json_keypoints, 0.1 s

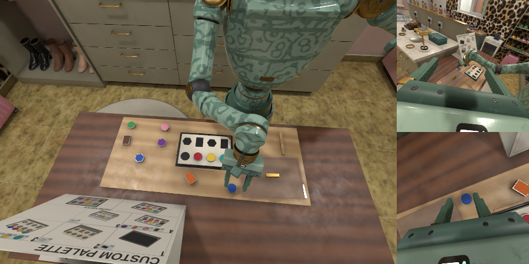R 607 -132 864, 43 -7 -90, -16 -99 0, 47. L 402 208 1197, 54 -81 -22, -83 -55 -2, 110. Base. Camera 782 -223 1484, -50 -6 -86, -9 100 -2
{"right": {"points": [554.4, -123.3, 971.6, 611.9, -98.5, 863.8, 601.1, -165.1, 863.8]}, "left": {"points": [336.3, 304.9, 1222.8, 347.5, 171.6, 1195.7, 455.7, 243.5, 1198.2]}, "base": [0.0, 0.0, 0.000]}

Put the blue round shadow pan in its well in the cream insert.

{"right": {"points": [554.6, -124.9, 967.8, 612.1, -99.9, 860.0, 601.5, -166.5, 860.0]}, "left": {"points": [336.2, 304.7, 1222.7, 347.3, 171.4, 1195.6, 455.6, 243.3, 1198.1]}}
